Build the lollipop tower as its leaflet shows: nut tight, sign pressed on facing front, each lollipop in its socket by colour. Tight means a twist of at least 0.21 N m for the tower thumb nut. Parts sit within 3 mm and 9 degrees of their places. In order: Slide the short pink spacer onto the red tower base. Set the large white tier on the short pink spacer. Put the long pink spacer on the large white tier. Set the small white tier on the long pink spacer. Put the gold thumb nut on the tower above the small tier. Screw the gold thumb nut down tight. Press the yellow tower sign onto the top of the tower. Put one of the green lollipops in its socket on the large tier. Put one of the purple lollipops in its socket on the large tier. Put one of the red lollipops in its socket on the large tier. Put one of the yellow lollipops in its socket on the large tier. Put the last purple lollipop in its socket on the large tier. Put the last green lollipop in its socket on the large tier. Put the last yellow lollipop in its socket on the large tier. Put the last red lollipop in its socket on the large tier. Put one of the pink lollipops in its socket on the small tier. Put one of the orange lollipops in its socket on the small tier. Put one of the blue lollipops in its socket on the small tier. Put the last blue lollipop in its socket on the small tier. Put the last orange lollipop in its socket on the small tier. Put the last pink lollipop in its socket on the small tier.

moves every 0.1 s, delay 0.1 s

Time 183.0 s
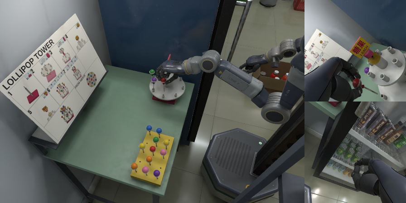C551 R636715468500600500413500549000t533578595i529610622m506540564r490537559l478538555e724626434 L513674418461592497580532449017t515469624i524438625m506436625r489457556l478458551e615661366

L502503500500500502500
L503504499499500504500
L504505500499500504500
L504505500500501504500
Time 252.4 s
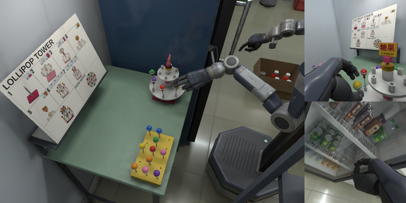C551 R647704504511598517415500553000t533578595i529610622m506540564r490537559l478538555e738639461 L531680419436574520568542560033t515477624i524429625m506429625r490460565l478461559e630673363

L494489459491510491500
L491493446489512490500
L490497441487513490500
L489500442487513491500e510497489
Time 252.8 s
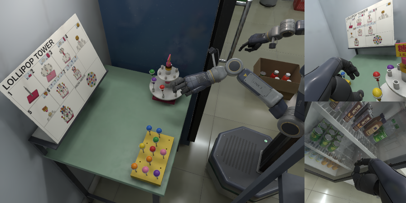C551 R647704504511598517415500553000t533578595i529610622m506540564r490537559l478538555e738639461 L528677396453587516584538539033t515477624i524429625m506429625r490460566l478461559e635672356

L488503443486513492500
L487505444486512494500
L486505447487511495500
L487506452487511496500
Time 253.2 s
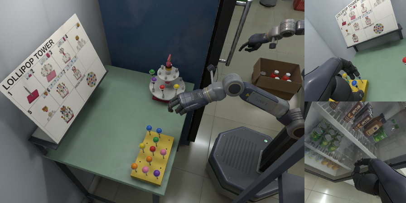C551 R647704504511598517415500553000t533578595i529610622m506540564r490537559l478538555e738639461 L523678373463593507592535518033t515477624i524429625m506429625r490460566l478461559e635672360

L488507455487510497500
L487508455487510497500e466500551
L485509454487511498500e455495545
L483509450486512499500e449491529
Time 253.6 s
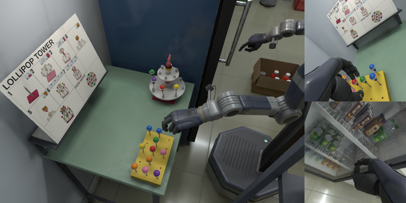C551 R647704504511598517415500553000t533578595i529610622m506540564r490537559l478538555e738639461 L518682352468595495595531497033t515477624i524429625m506429625r490460566l478461559e621672380

L482510447484513500500e448489511
L481512446483513501500e451489497
L481513448483513502500e458489487
L485512460486511503500e472491485
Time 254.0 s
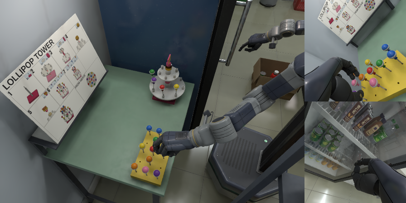C551 R646704504511598517415500553000t533578595i529610622m506540564r490537559l478538555e738639461 L509687329466592480592528472033t515477624i524429625m506429625r490460566l478461559e599667380

L491509474489509503500
L497505487493505502500
hold
hold
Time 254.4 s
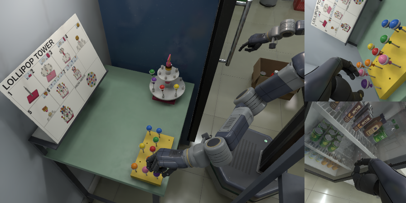C551 R646704504511598517415500553000t533578595i529610622m506540564r490537559l478538555e738639461 L505690319460588472587526458033t515477624i524429625m506429625r490460566l478461559e595665376

hold
hold
hold
L501500500
L501500501
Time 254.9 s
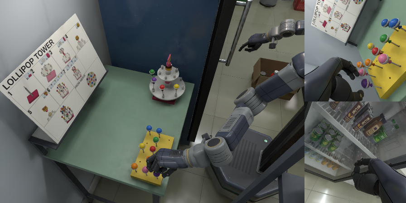C551 R646704504511598517415500553000t533578595i529610622m506540564r490537559l478538555e738639461 L505690319460587472587526458033t515477624i524429625m506429625r490460566l478461559e595665376

hold
hold
hold
L500510500t500492500i500507500m500508500
L498519501t500498500i499500500m500501500
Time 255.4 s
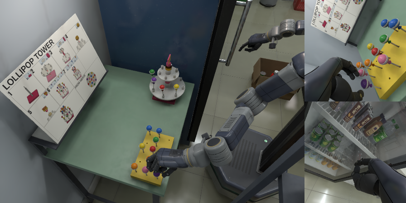C551 R646704504511598517415500553000t533578595i529610622m506540564r490537559l478538555e738639461 L504692320460587472587526458030t515476624i524430625m506431625r490460566l478461559e595666376

L498516500t500493499i499503500m500503499r500500499l501500499
L499508500t500496500i500504500m500505500r499500500l501500500
Li501504500m500504500r500500501
Lt500497500i500504500m500504500r500500501l500500501
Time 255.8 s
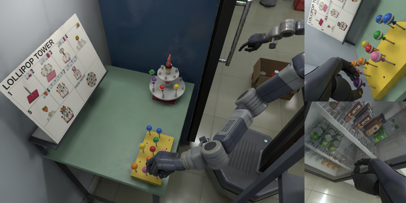C551 R646704504511598517415500553000t533578595i529610622m506540564r490537559l478538555e738639461 L503697320460587472587526458021t515470624i524434625m506435625r490460566l479461559e596666376

Lt500501500m500501500
Lt500494498m500503499r500500499l500500499
Lt501488497i499504499m500506498r500500497l500500497
Lt501486496i499505498l501500497
